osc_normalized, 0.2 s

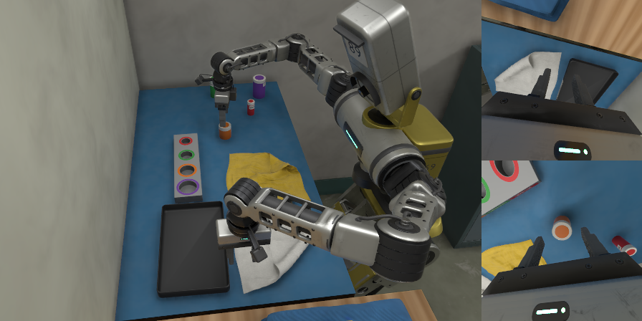R 385 -428 870, 0 0 -100, -26 -97 0, 72. L 444 220 938, 0 -5 -100, 100 -6 0, 42. Base. Camera 555 768 1724, -14 -74 -66, -98 19 0

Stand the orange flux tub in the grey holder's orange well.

[-0.006, 0.001, -0.107, 0.000, 0.000, 0.000, -0.31, 0.000, 0.000, 0.000, 0.000, 0.000, 0.000, 0.24, 0.000, 0.000, 0.000]
